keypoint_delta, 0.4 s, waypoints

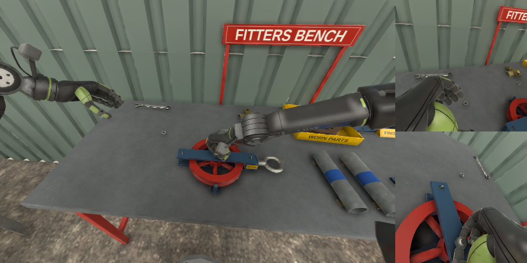R 71 441 356, 0 100 -1, -64 1 77, 9, tips 17 28 107, 18 60 108, 7 43 74, -10 40 66, -22 39 59. L -271 255 398, 67 74 -4, -8 1 -100, 61, tips 15 -9 125, 21 -85 126, 4 -85 125, -12 -85 122, -27 -87 109. Base. Head -7 42. Camera 495, 0 67 74, 100 0 0

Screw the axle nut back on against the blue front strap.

R503501499480500502519500498t503519491i504483489m500500495r500500496l502501496 L501500500499500496499500505t500500500i500500500m500500500r500499500l500501500 B500500500
